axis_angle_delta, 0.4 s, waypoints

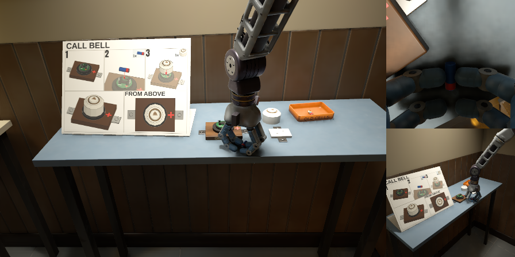R 789 233 -2, 0 0 -100, -52 -85 0, 8, tips 18 -12 131, 18 12 131, -18 12 131, -18 -12 131. Camera 121 320 456, 86 6 -50, 4 -100 -5

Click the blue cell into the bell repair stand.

position: 0.0 0.0 -0.1; rotation: -0.06 -0.19 -0.98 0.3; gripper: 0.9; thumb: 0.0 -0.2 0.0; index: 0.0 -0.1 0.0; middle: 0.0 -0.8 0.0; ring: 0.0 0.8 0.0
